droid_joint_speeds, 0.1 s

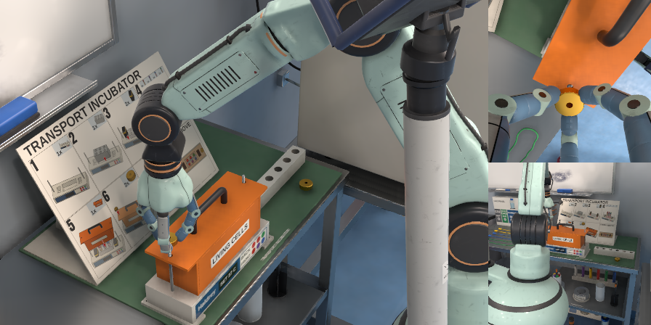R joints -33 17 104 -6 51 -154, 383 249 965, 0 0 -100, -98 -17 0, 22, tips 0 -19 146, 16 9 146, -16 9 146. Torso joints 243. Base. Camera -389 910 1884, 54 -59 -60, -74 -67 0

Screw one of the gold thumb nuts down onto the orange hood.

[0.01, 0.04, 0.02, 0.00, -0.06, 0.00, 0.95, 0.000, 0.000, 0.000, 0.000, 0.000, 0.000, 0.000, 0.000, 0.000, 0.000, 0.000, 0.000, 0.00]
